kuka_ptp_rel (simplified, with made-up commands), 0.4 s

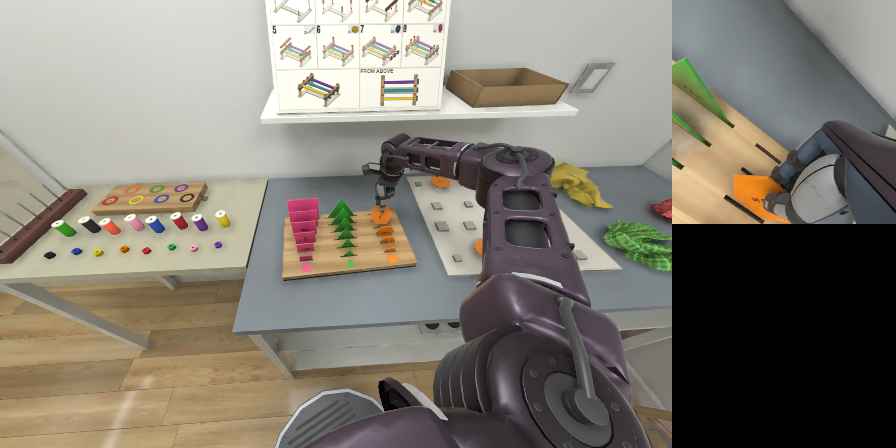R joints 94 60 -111 69 -88 66 -146, 513 -409 76, -41 18 -89, 81 -38 -45, 0, tips 12 28 104, 20 40 105, 5 40 104, -9 35 50, -18 34 46. Torso joints 636. Base. Head -28 47. Camera 121 -41 557, 60 -32 -73, -47 -88 0

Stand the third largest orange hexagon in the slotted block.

PTP_REL {A1 -1.44, A2 -1.82, A3 0.45, A4 -3.84, A5 2.70, A6 1.46, A7 -5.31}
SET_thumb({thumb_x 1.0, thumb_y 0.9, thumb_z -0.8})
SET_ring({ring_x 0.1, ring_y 0.0, ring_z 1.8})
